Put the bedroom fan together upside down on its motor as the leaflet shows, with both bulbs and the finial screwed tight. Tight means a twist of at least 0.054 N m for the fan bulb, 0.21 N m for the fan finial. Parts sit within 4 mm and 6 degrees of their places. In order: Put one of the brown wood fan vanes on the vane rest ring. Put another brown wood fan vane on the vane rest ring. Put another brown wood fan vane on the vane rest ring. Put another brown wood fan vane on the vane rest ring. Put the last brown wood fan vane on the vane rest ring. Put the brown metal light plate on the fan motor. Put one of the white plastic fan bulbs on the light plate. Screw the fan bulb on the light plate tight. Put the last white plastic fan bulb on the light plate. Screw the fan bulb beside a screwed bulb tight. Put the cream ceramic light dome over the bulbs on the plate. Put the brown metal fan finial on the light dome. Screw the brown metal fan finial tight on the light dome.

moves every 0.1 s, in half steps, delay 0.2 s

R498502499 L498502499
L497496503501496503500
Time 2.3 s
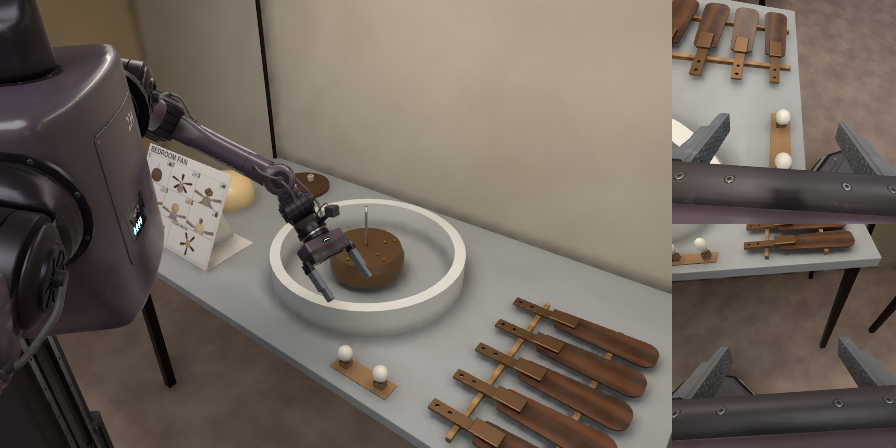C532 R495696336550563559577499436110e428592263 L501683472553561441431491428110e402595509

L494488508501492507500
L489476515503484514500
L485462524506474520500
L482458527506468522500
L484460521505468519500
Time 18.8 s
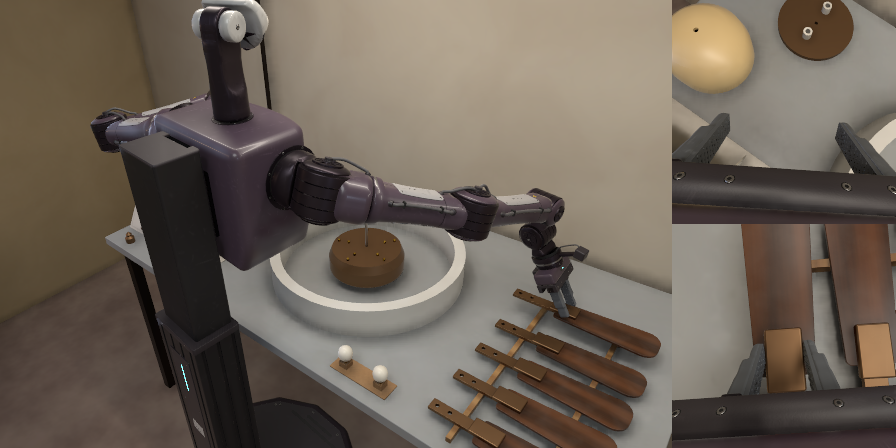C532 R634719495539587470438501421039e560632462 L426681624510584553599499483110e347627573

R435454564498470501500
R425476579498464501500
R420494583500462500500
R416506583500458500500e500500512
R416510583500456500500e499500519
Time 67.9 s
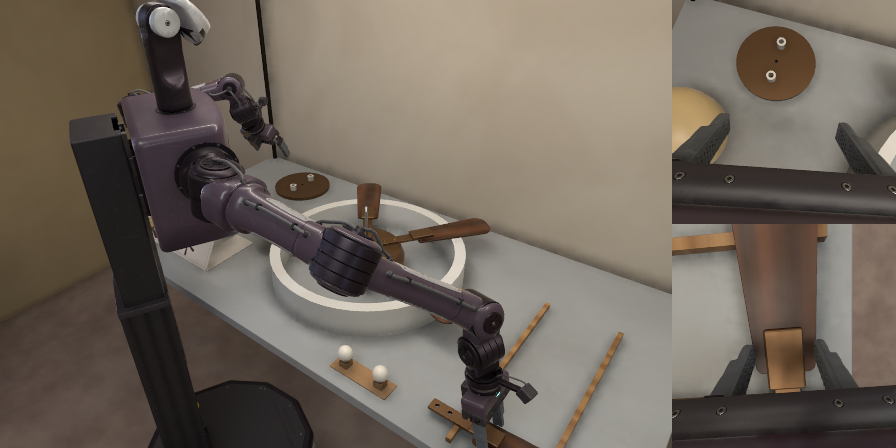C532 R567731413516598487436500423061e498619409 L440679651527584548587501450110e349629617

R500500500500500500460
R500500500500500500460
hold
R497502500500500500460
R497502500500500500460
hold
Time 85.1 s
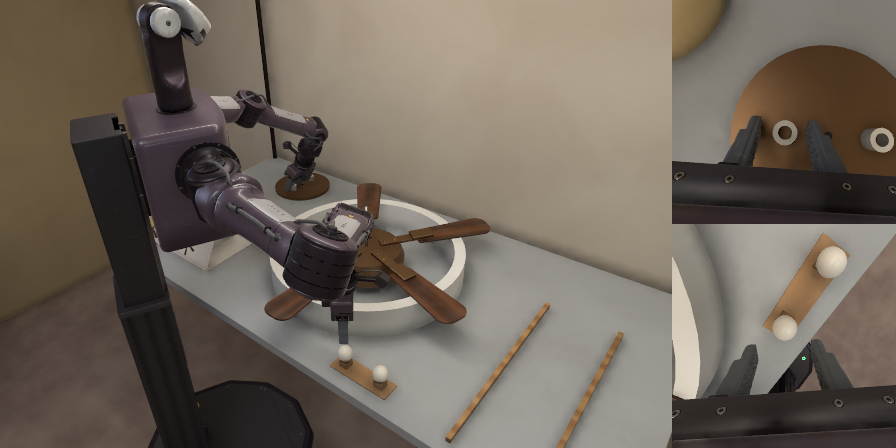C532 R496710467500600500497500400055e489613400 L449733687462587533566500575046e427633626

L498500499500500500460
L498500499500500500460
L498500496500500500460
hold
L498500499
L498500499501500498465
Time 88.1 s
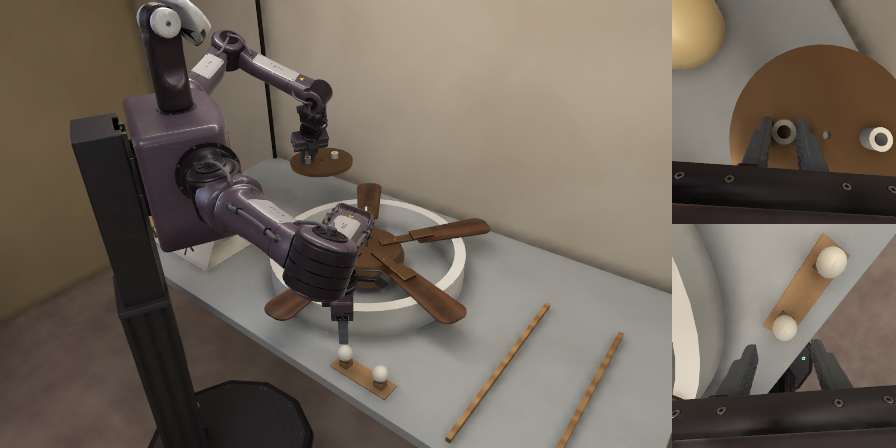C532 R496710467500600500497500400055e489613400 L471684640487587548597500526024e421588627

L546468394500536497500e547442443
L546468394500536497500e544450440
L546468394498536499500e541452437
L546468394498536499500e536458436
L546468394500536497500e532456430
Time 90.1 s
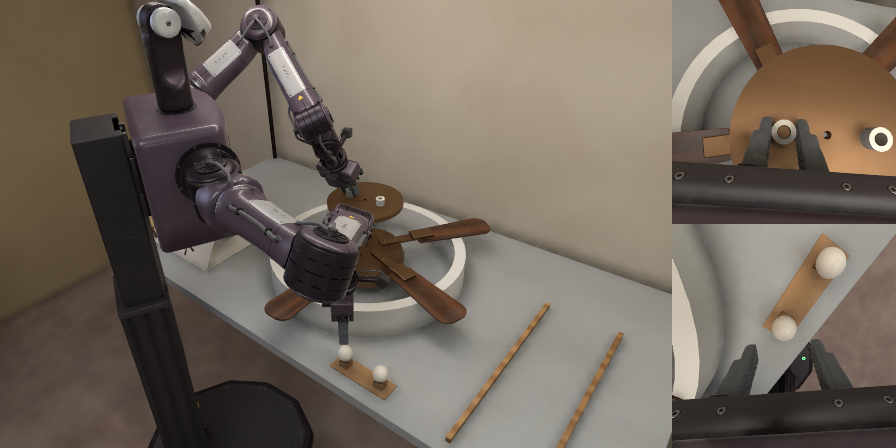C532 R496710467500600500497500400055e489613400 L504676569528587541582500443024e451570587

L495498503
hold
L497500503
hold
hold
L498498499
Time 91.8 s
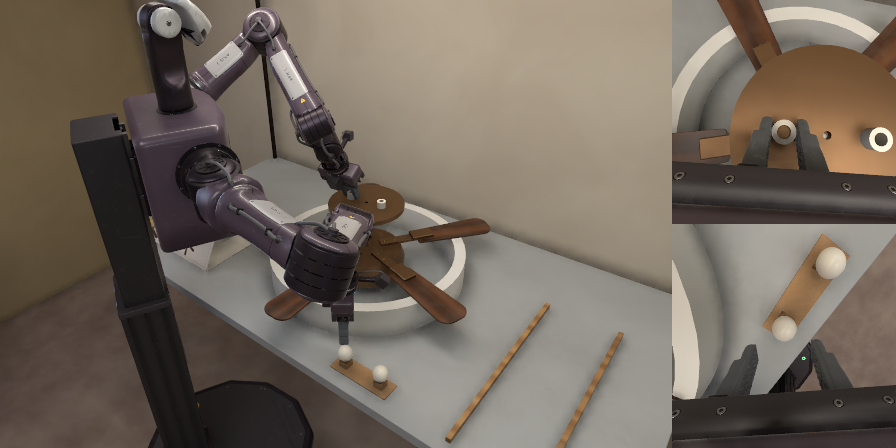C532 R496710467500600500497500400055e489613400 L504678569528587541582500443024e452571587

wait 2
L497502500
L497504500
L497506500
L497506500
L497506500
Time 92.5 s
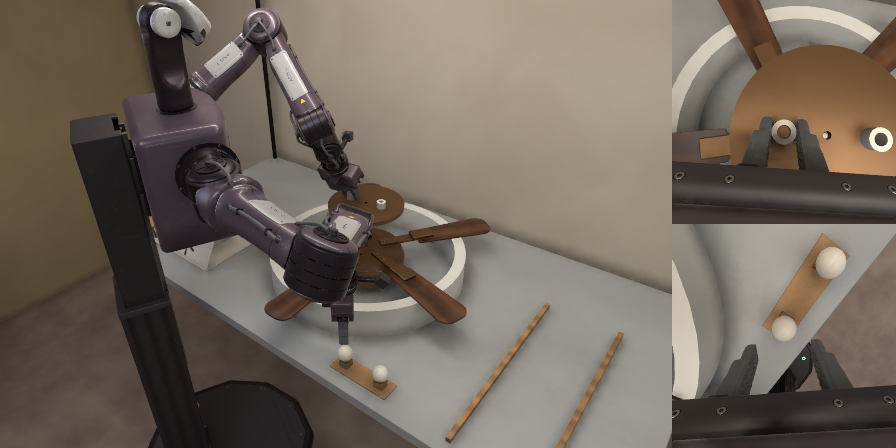C532 R496710467500600500497500400055e489613400 L504678569528587541582500443024e452572587

L497504500
L497504500
L497504500
L497506500
L497506500
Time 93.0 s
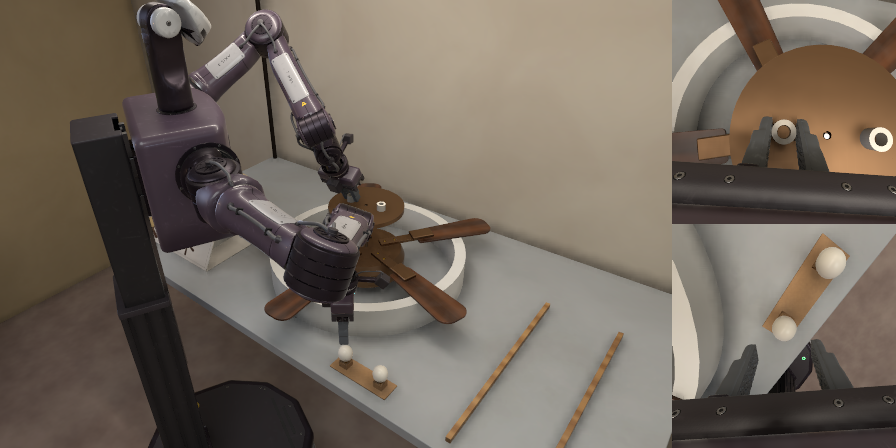C532 R496710467500600500497500400055e489613400 L504680569528587541582500443024e453573587

L497504500
L497504500
L497506500
L497506500
L497506500
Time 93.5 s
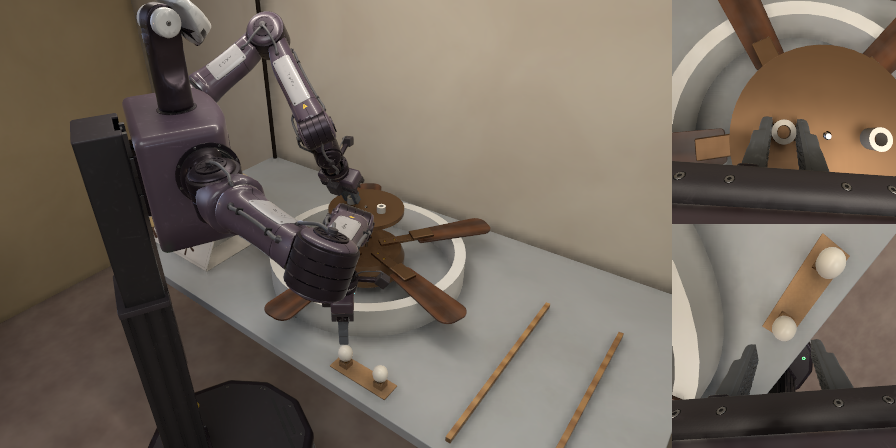C532 R496710467500600500497500400055e489613400 L504682569528587541582500443024e454574586

hold
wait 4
L496504502
hold
L499504502
hold
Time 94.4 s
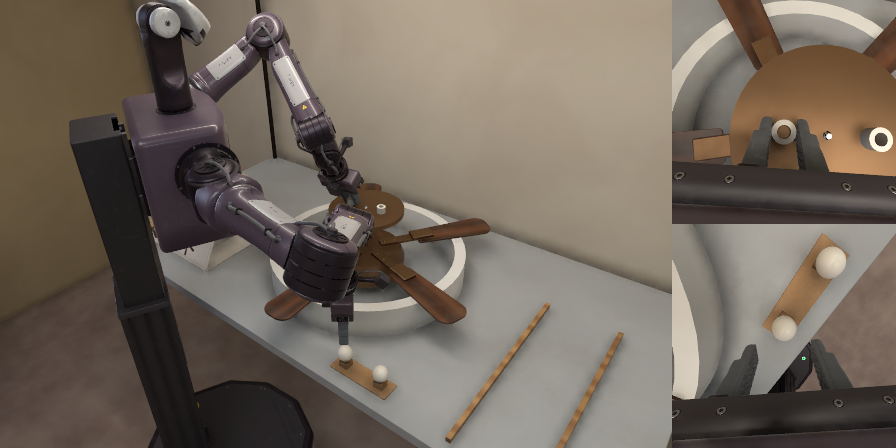C532 R496710467500600500497500400055e489613400 L504682569529587541582499443024e454574587

L500506500
L498506499
L498504499
L497504497
hold
L495506496
L494504498
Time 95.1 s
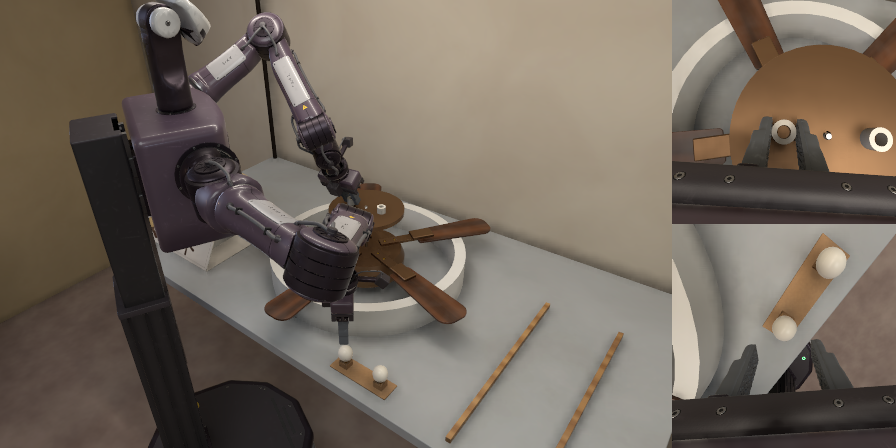C532 R496710467500600500497500400055e489613400 L504682569529586541582499443024e454574586

L493504499
L497500500
L498502499
L497504500
L497504500
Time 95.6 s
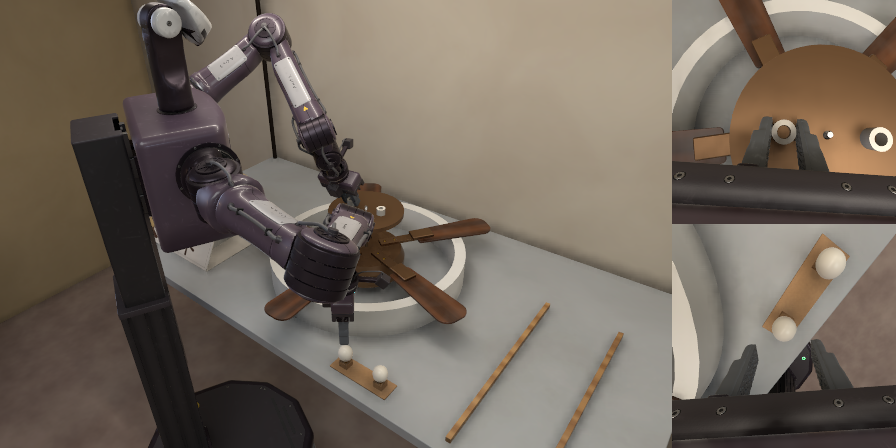C532 R496710467500600500497500400055e489613400 L504683568528587541582500443024e455574586

L497504500
L497504500
L497504500
L497506500500498497500
L497506500
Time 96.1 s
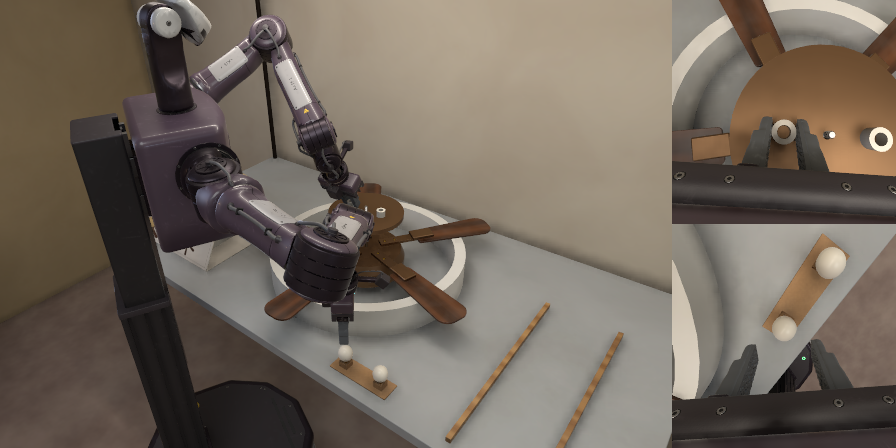C532 R496710467500600500497500400055e489613400 L504685569528587541582500443024e455575586

L497504500
L497504500
L497506500
L497506500
L497504500
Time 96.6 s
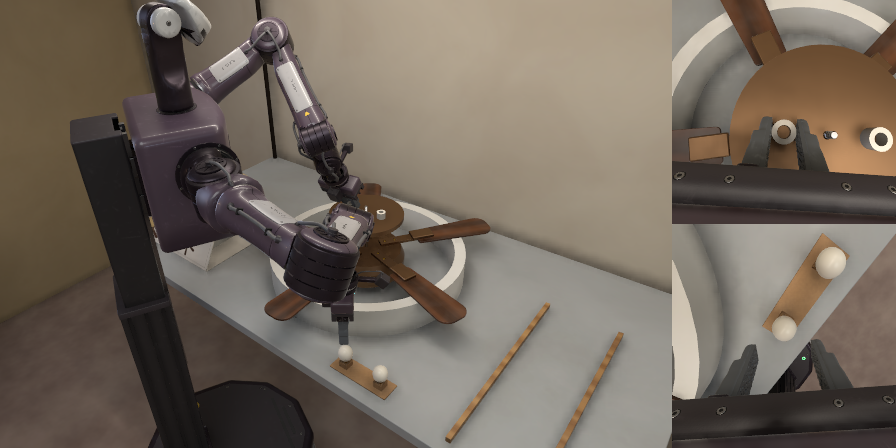C532 R496710467500600500497500400055e489613400 L504687568528586541583500444024e456577585

L497504500
L497506500
L497506500
L497504500
L497504500
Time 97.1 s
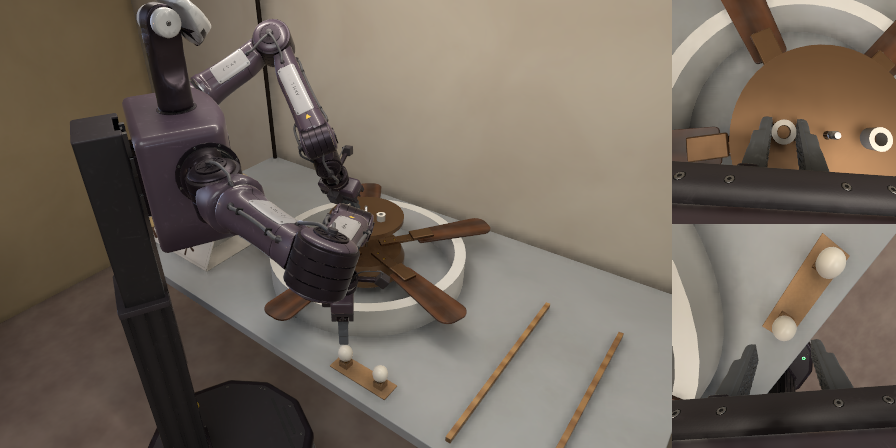C532 R496710467500600500497500400055e489613400 L504688569528586541583500444024e457578585

L497506500
L497506500
L497504500
L497504500
L497506500
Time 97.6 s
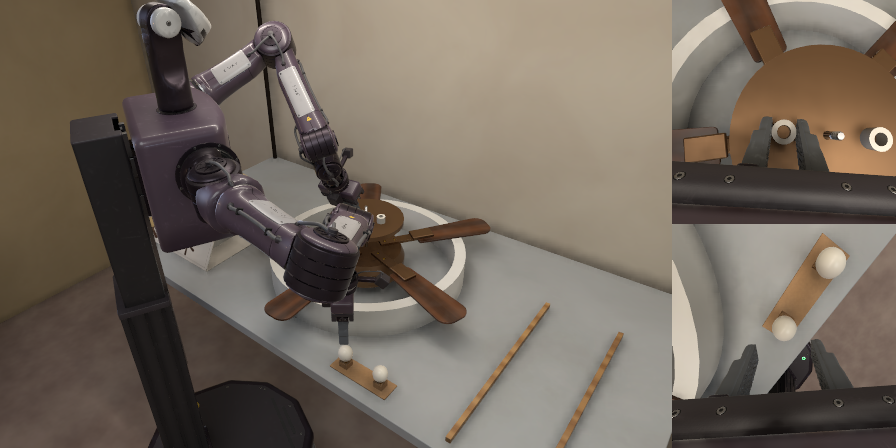C532 R496710467500600500497500400055e489613400 L504690569528586541583500444024e458579585

L497506500
L498504499
L498504499
L497504500
L497506500
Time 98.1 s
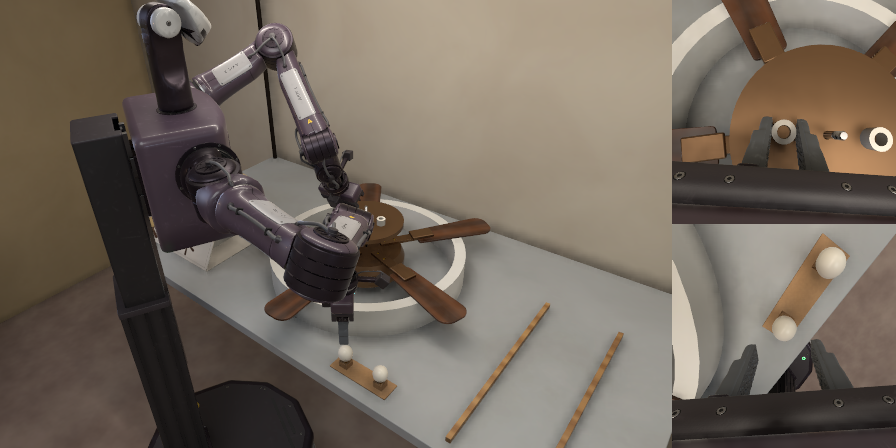C532 R496710467500600500497500400055e489613400 L504692568528586541583500444024e459580585

L497506500
L497504500
L497504500
L497506500
L497506500
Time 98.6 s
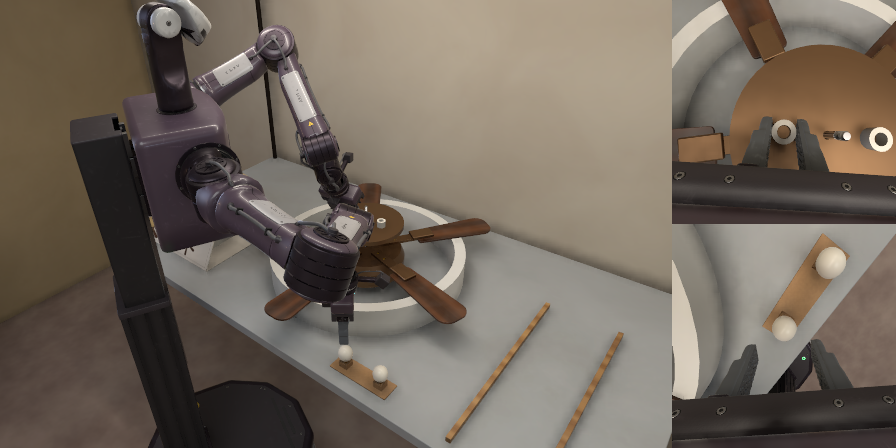C532 R496710467500600500497500400055e489613400 L504693568529586541583500444024e459581585

L497504500
L497504500
L497504500
L497504500
L497506500
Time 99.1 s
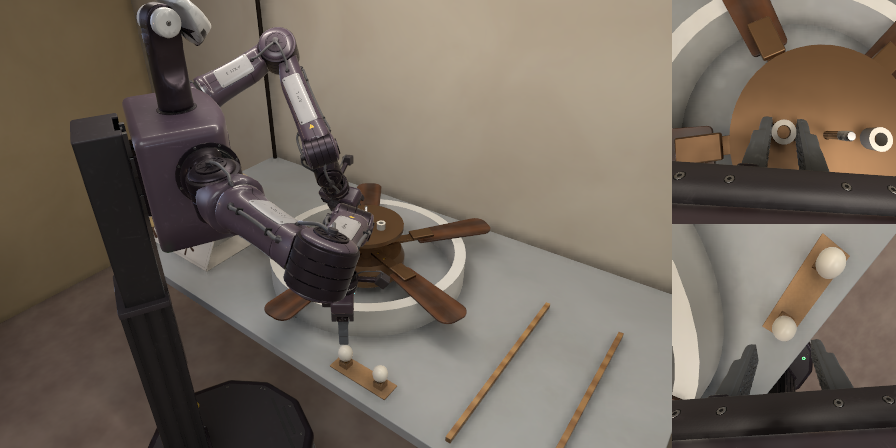C532 R496710467500600500497500400055e489613400 L504695568528586541583500444024e460582584

L497506500
L497504500
L497504500
L497506500
L497506500
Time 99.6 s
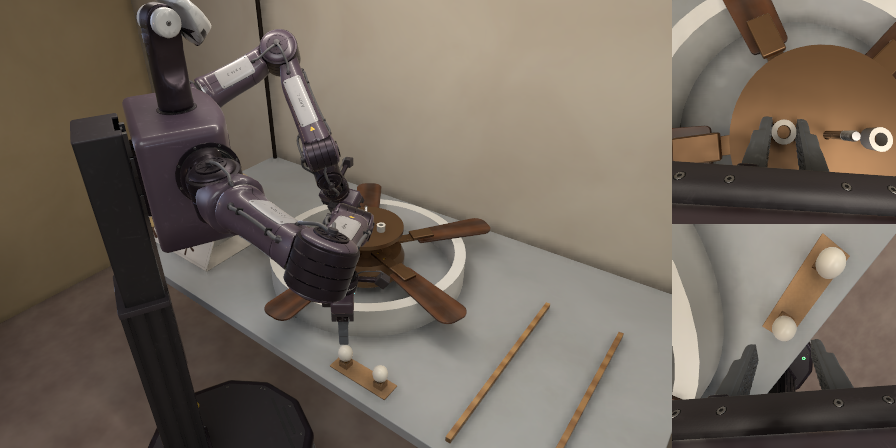C532 R496710467500600500497500400055e489613400 L504697568528586541583500444024e460584584

hold
hold
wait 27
L497506500
L497514500e504520511
L497524500e507534516
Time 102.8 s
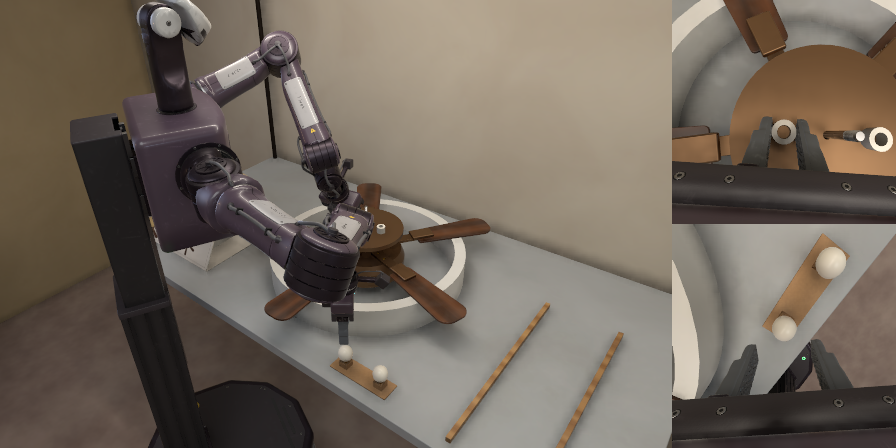C532 R496710467500600500497500400055e489613400 L504698568529586541583500444024e461585584

L497532500e508534512
L499534502e508526499
L497532500
L497524497
L497516500
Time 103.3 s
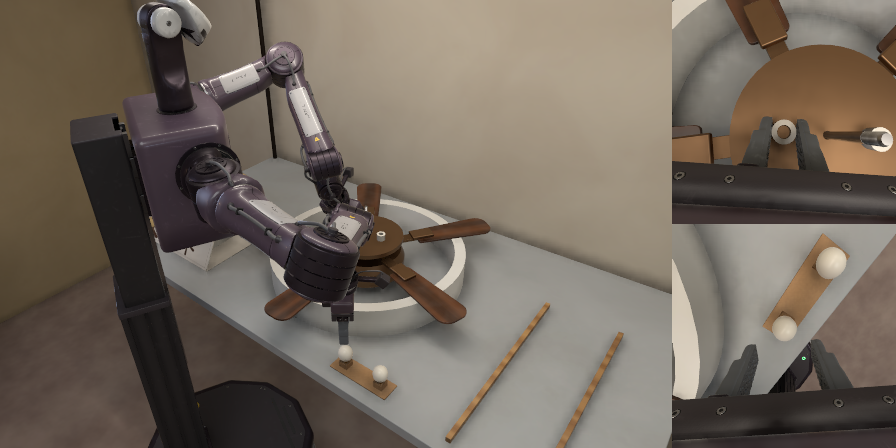C532 R496710467500600500497500400055e489613400 L504706569528586542583500444024e463593585

L497510500
L497508500500500500517e499510510
Le499510510
hold
hold
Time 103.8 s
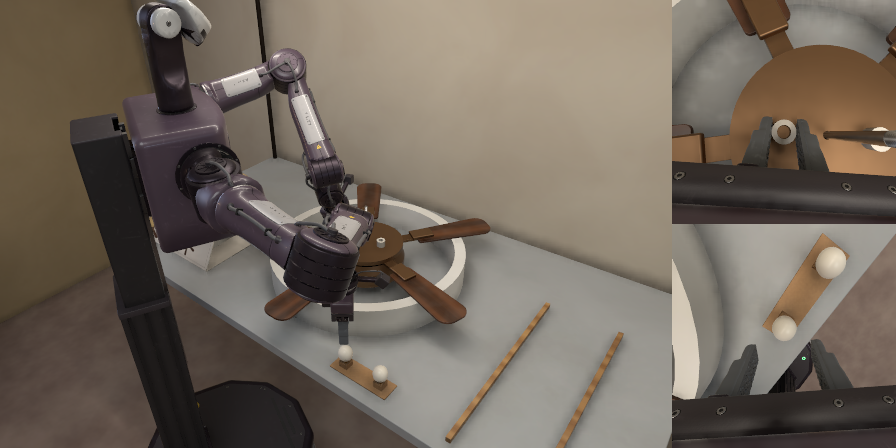C532 R496710467500600500497500400055e489613400 L504709568528586541583500444024e464597586

hold
hold
hold
hold
R497512500 L494492498
R498524499 L491482495
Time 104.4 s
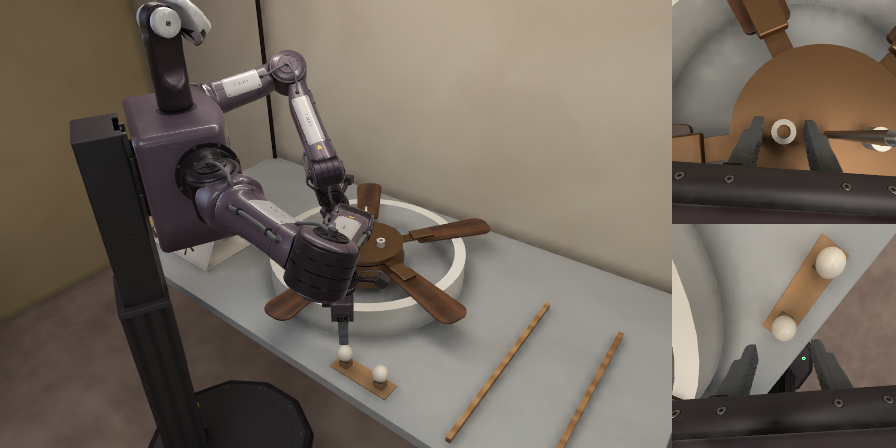C532 R496710467500600500497500400055e489613400 L504710568528586541583500443041e464597586

R498536499 L487464494
R500546500 L482450500498502499500
R500550500 L474440518
R497548500500502500500e509518508 L465436538498500496500
R499538502 L458442561497500495500
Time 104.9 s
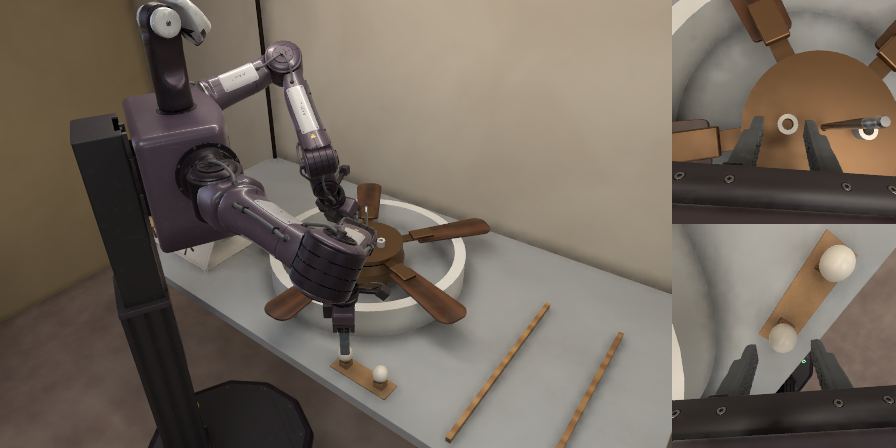C532 R496721467500600500497500400055e492615403 L500698569529587541582499443041e460589591

R497528500 L455448577497502495500e422448578
R499518502 L453454586498502493500e407456581
R497510500 L450456589498502493500e390472588
R497506500 L450460586497502495500e373502599
L450460586497502495500e358518592
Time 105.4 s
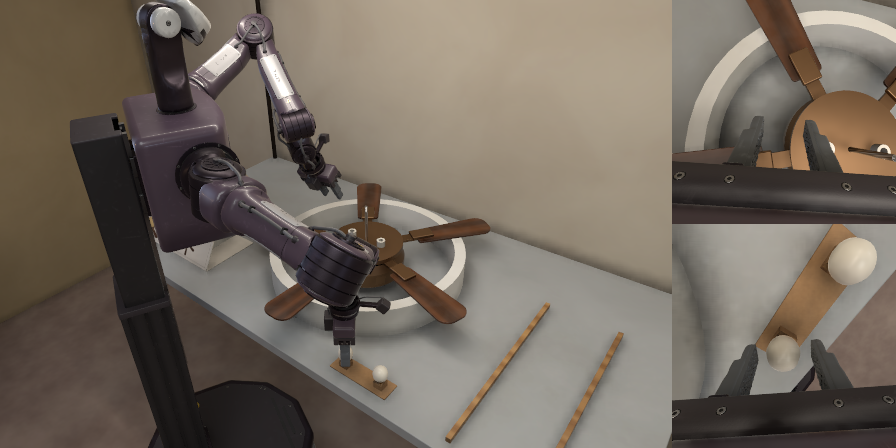C532 R496728467500600500496500400055e493619404 L488683589535586538581492442041e436577612

L450460589498500493500
L451460587498500493500
L455466577497502495500e340576545
L461470564497502495500e366598527
L471480549e407586513
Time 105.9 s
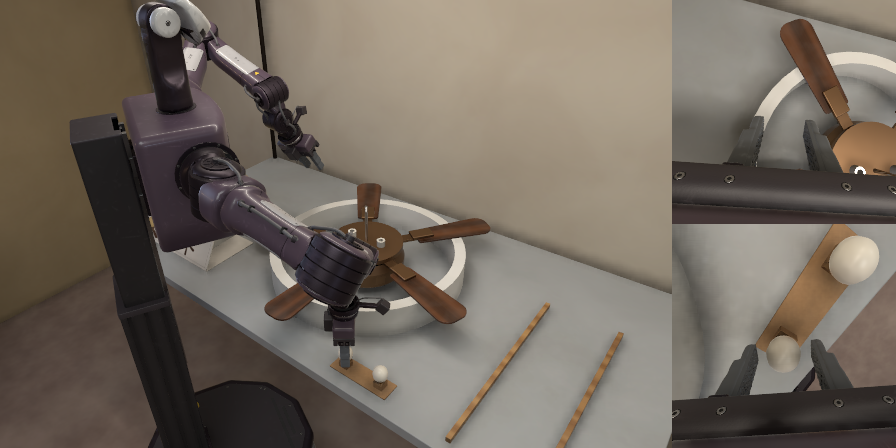C532 R496728467500600500496500400055e493619404 L475672612541584534579486440041e392589632

L481488534500500497500e446558501
L491494516e477526499
hold
L498502499
R498502499500500500477
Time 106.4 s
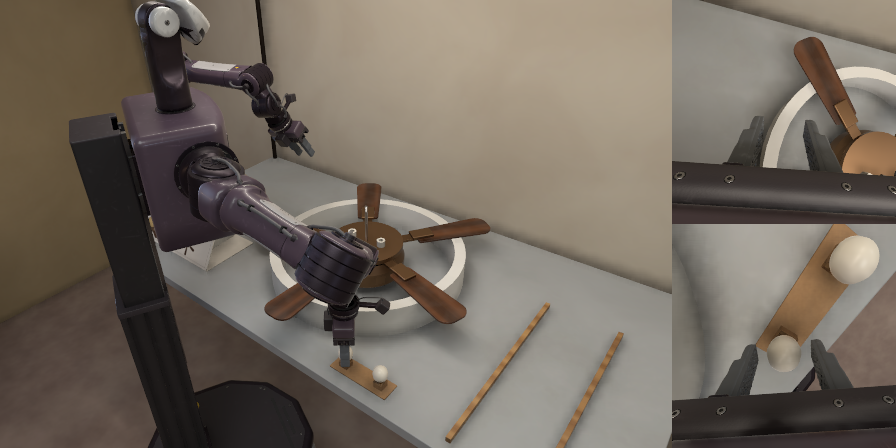C532 R496728467500600500496500400055e493618404 L471668620543584533578483440041e377603633

hold
hold
hold
hold
hold
hold
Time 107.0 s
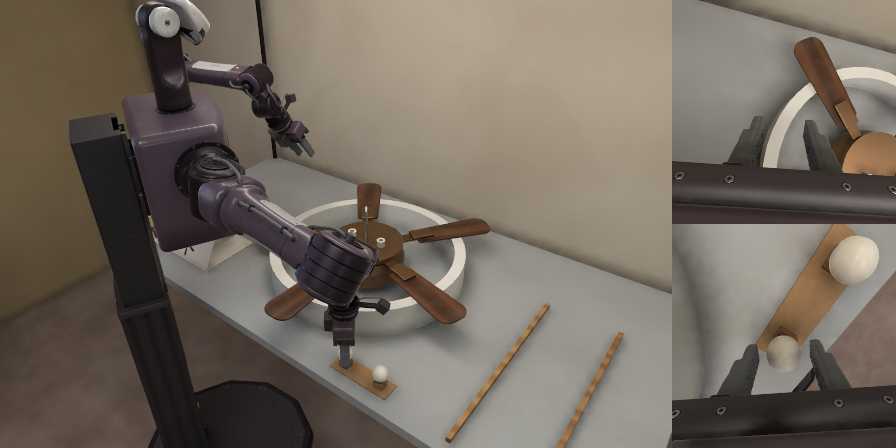C532 R496728467500600500496500400038e493618404 L470668620543584533578483440041e377604633

hold
R498502499501500498497
hold
R498502499500500500500
L500500497
hold
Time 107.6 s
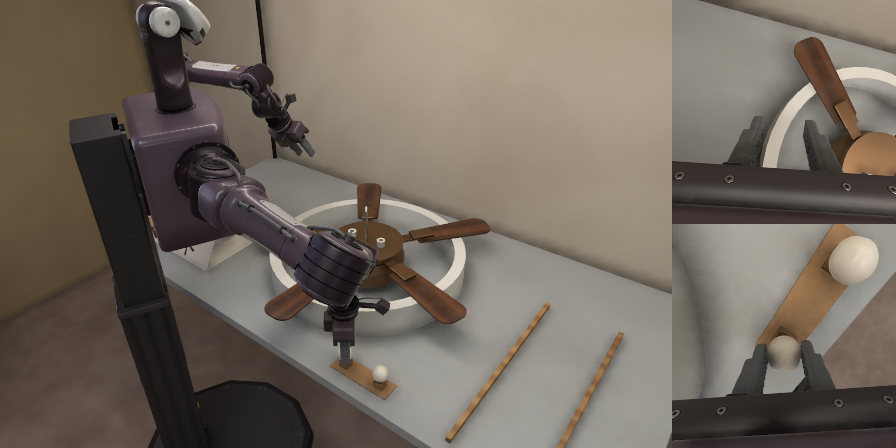C532 R496728467500600500496500400034e493618404 L471668620543584533578483440041e377603633

L498502499
hold
R497500500
R497494500
R500484500
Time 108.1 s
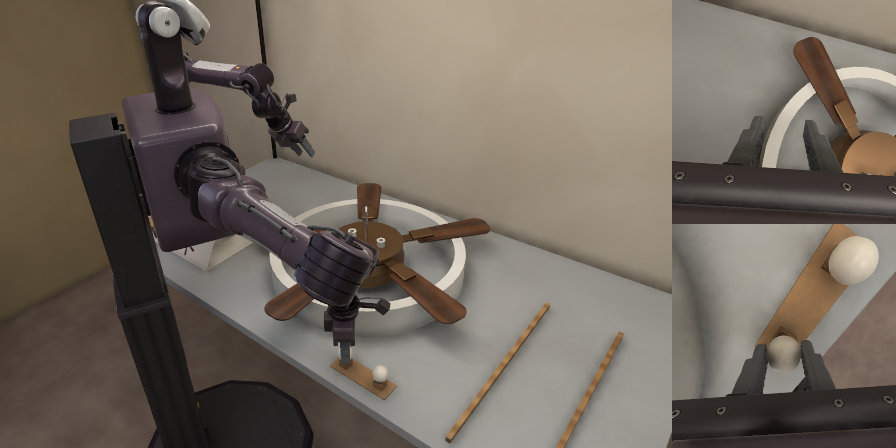C532 R496728467500600500496500400034e493618404 L471668620543584533578483440041e377603633

R499466502500496500500
R498446506500492500500
R500430518500484500500
R503420534500470500500
R504424556500450500500
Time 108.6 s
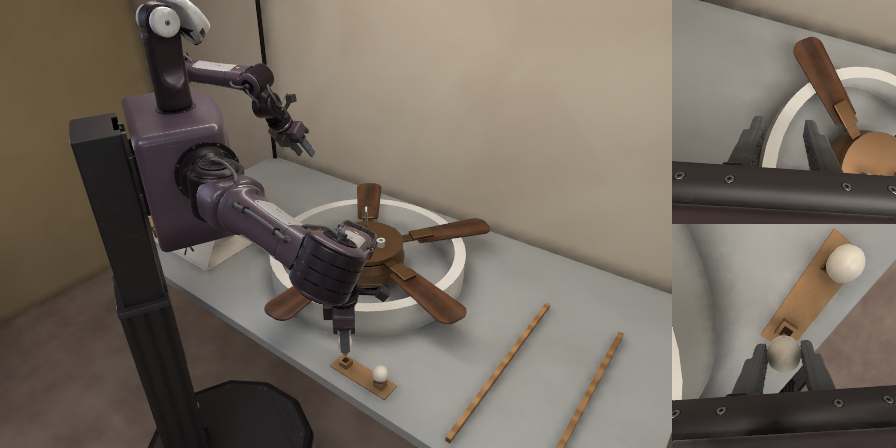C532 R496715469500600501503501400034e491615402 L471668620543584533578483440041e377603633

R506434573497434500500e563466568 Le503494500
R505448589497420500500e575456594
R505460599500410500500e568448605
R506468603502406501500e554452612
R506472603500406500500e541442615
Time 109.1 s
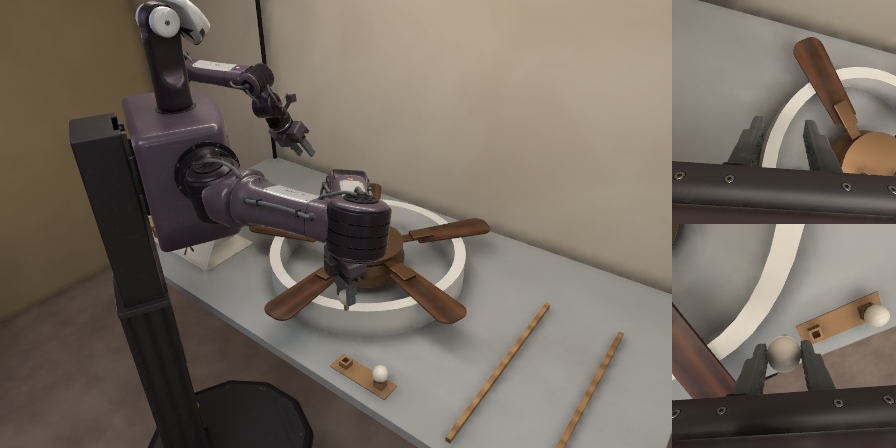C532 R498698491500600500564500424034e507606422 L471668620543584533578483440041e378602633

R505474605500406500500e529444617
R506474603500406500500e517458609
R508474602502406501500e505464602
R509472603503406500500
R508472602503406500500
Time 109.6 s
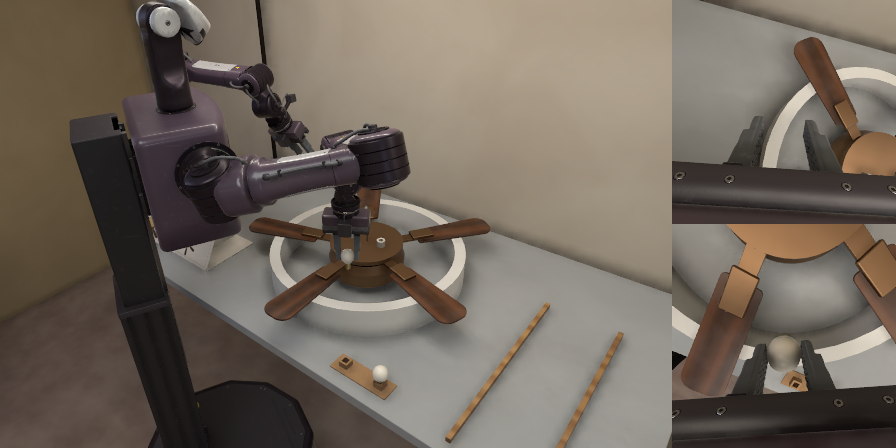C532 R500690520500600499600500505034e513593454 L471668620543584533578483440041e377603633

R508474602500406500500
R506474603500404500500
R506476603502404501500
R507490596503410500500
R507506587501416498500
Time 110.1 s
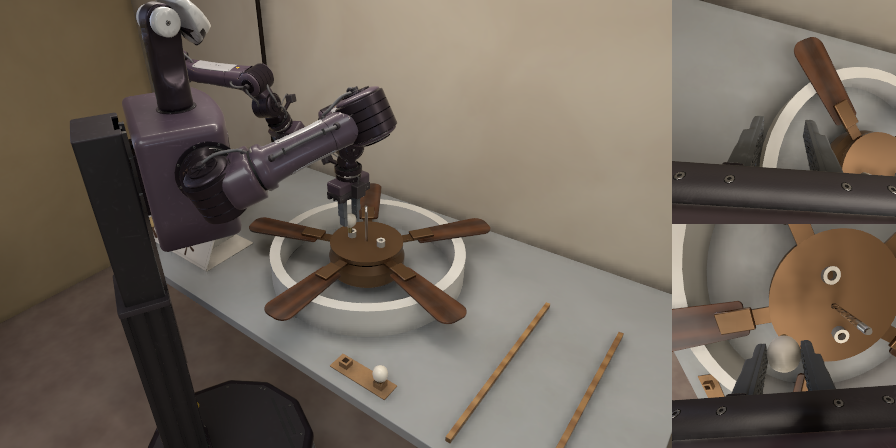C532 R502683549499600499557501582034e507586481 L471668620543584533578483440041e377603633

R505524571501430498500
R504540554503448500500
R502546531502470501500
R501544511500486500500
R500534500
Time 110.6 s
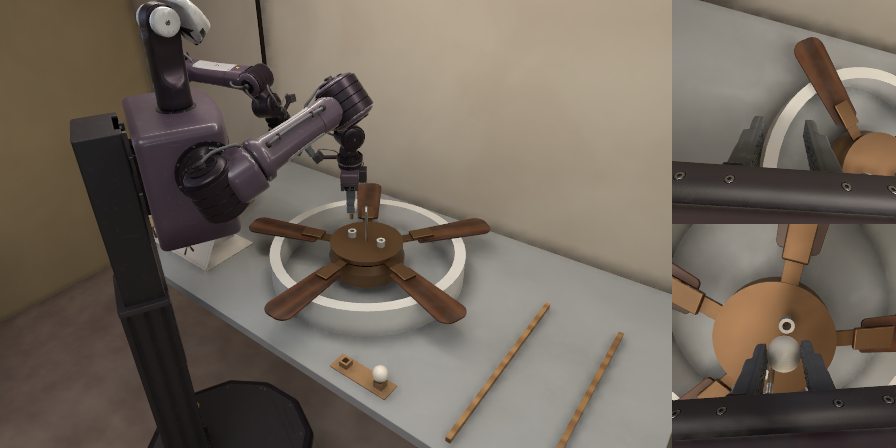C532 R503690568500600499503501600034e499589499 L471668620543584533578483440041e378603633

R500520497
R498510496
R498504496501500498500
hold
hold
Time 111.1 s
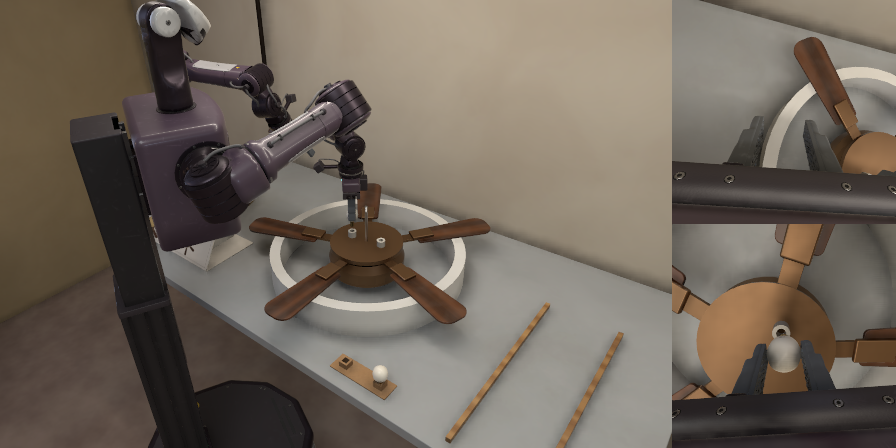C532 R503695568500600500501500600034e499592501 L471668620543584533578483440041e378603633

R498502496
R498506496
R498510493502500501500
R498512493
R498512493
R498510496
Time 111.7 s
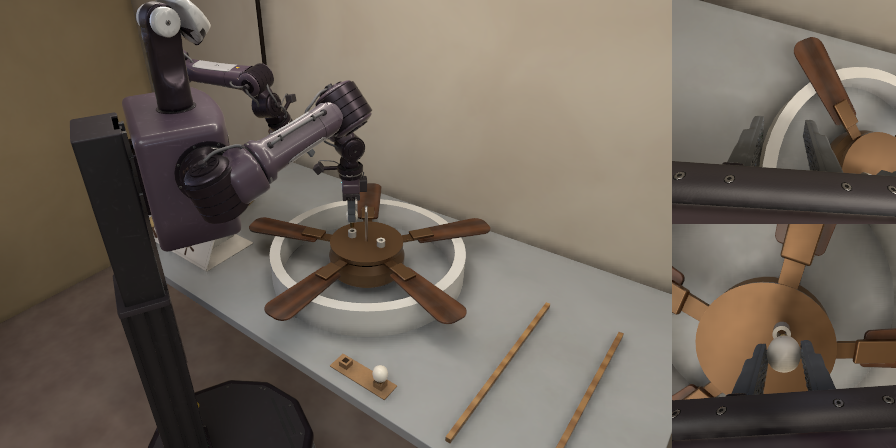C532 R503696568500600500501500600034e500592500 L471668620543584533578483440041e378603633

R500510497
R498510499
R498510499
R500510497
R498510496
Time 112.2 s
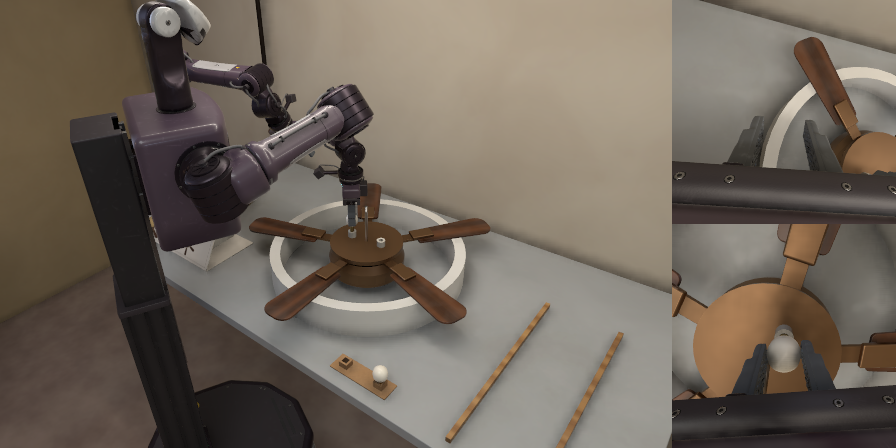C532 R503699567500600500501500600034e500594500 L471668620543584533578483440041e378603633

R498510496
R500508497
R500500497
hold
hold
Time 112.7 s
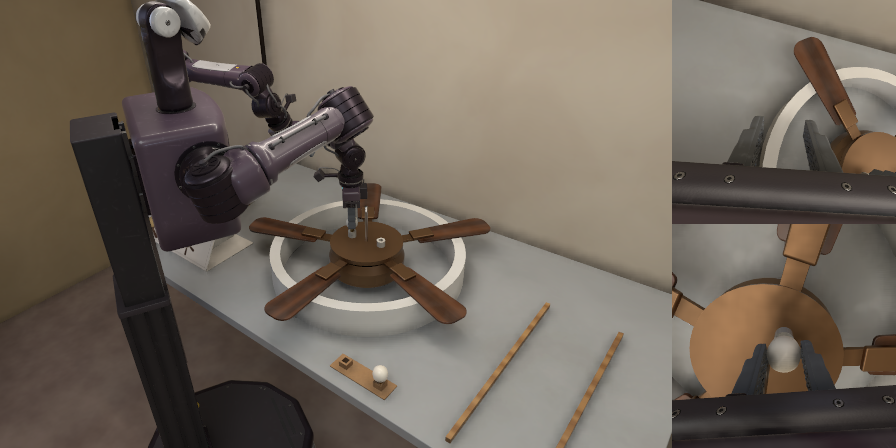C532 R503701567500600500501500600034e500595501 L470668620543584533578483440041e378603633

hold
hold
hold
R498500499500544500500
R498502499500590500500
R500502497500604500500
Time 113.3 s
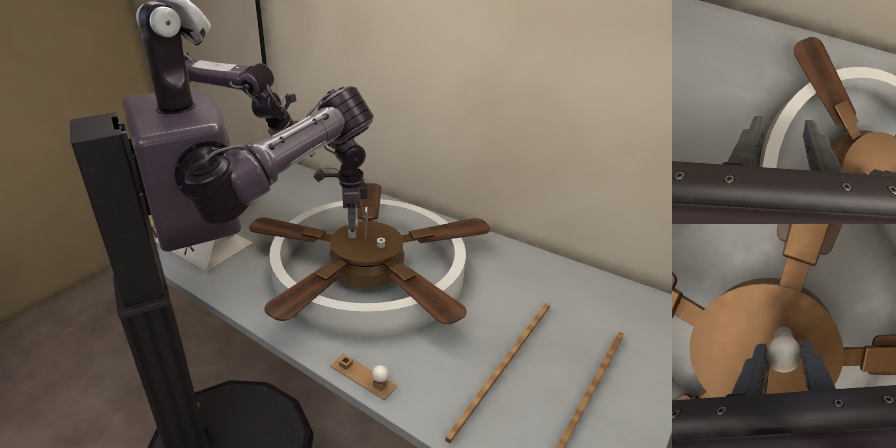C532 R503701567500600500514500599034e501596500 L471668620543584533578483440041e378603633

R498502496500604500500
R498502496500604500500
R500502497500604500500
R500502497500604500500
R500502497500604500500e501510498
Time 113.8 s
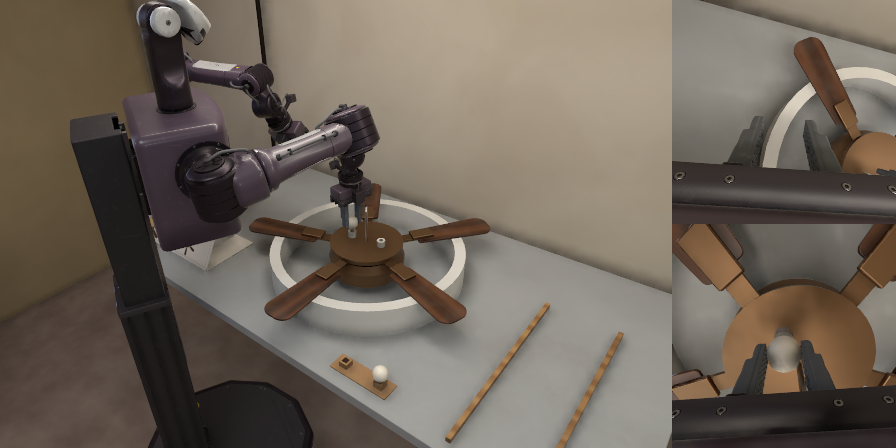C532 R503701567500600500591500541034e504605498 L471668620543584533578483440041e378603633

R497502497500604500500e497494503
R497502497500604500500e499500502
R498502499500604500500e498502506
R500502497500604500500e498502506
R500502497500604500500e499496502
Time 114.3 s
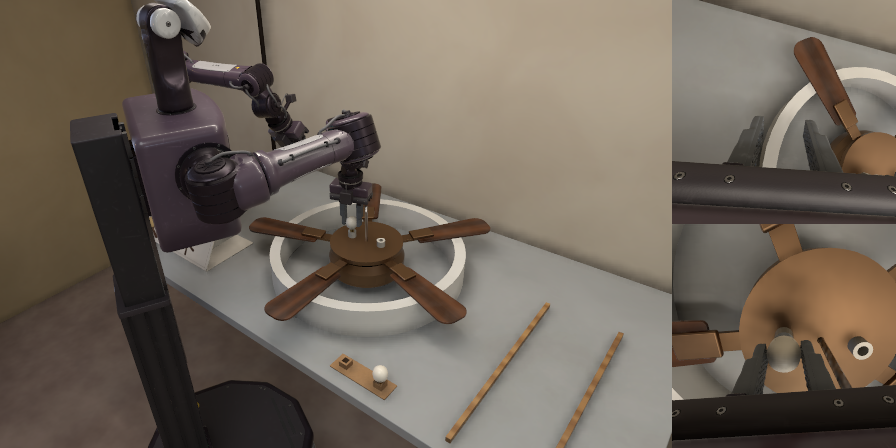C532 R503701567500600500584500445034e504607498 L471668620543584533578483440041e378603633

R498502496500604500500e497500503
R498502496500604500500e497496503
R500502497500606500500e497494503
R498502499500604500500e496496505
R498502499498604499500e496506507
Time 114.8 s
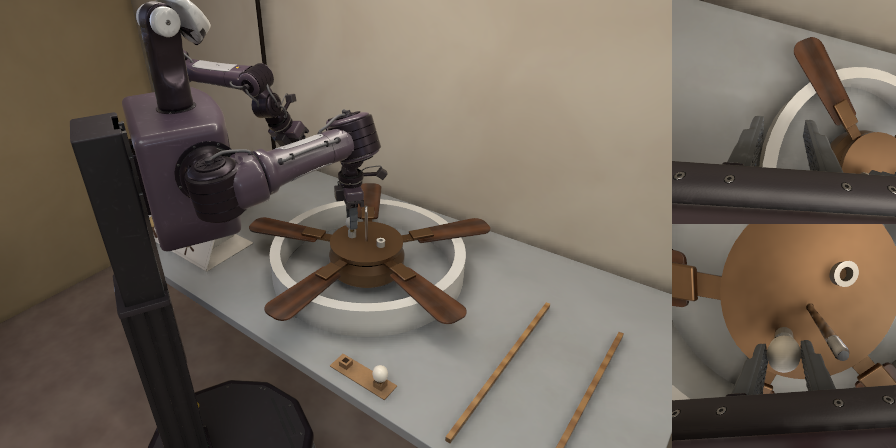C532 R503701567500600500498500400034e504606498 L471668620543584533578483440041e378603633

R498502499500604500500e496502507
R498502496500604500500e499496502
R498502496500604500500e497500503
R498502496500606500500e499502502
R498502496500604500500e499500502
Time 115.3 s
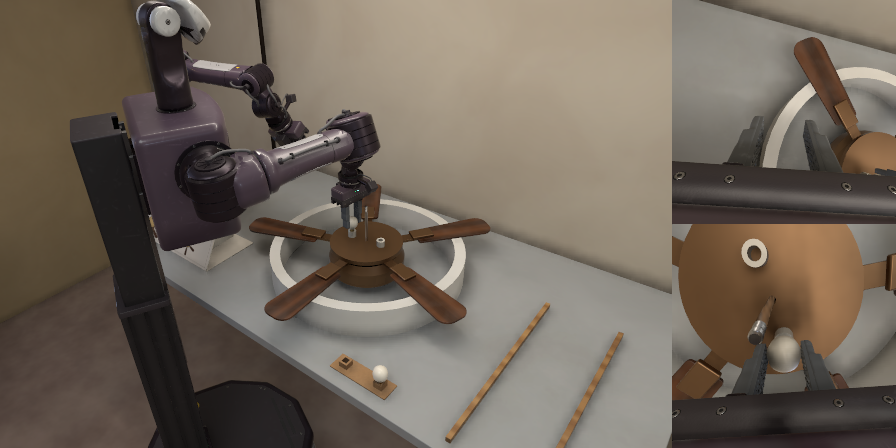C532 R503701568500600500415500447034e504607498 L470669620543584533578483440041e378603633

R498502496500604500500e497498503
R498502496500604500500e499502502
R498502496500604500500e499502504
R500502497500604500500e499506504 Le503490500
R500502497500598500500e499500502
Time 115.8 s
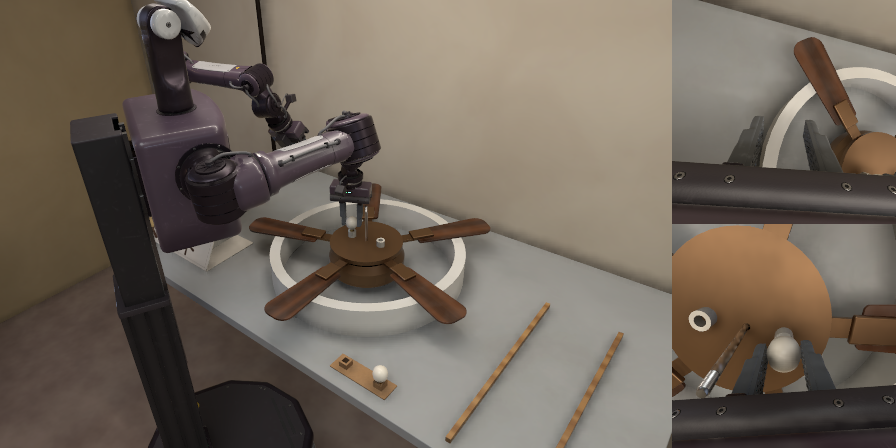C532 R503701567500600500410500543034e504607498 L471668620543584533578483440041e378602633

R498502496500560500500
R500502497500520500500
hold
hold
R500502497500500500509
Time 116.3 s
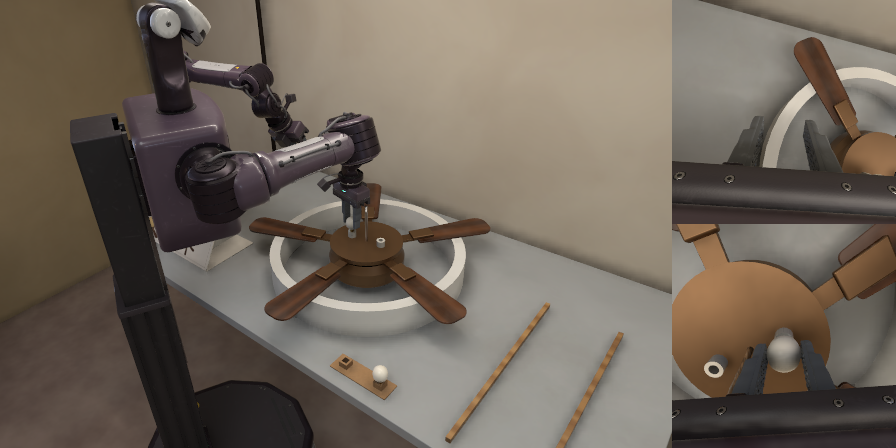C532 R503701567499600500440500580034e505608497 L471668620543584533578483440041e378603633

hold
hold
hold
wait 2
R497500497500476500500
R497500497500434500500
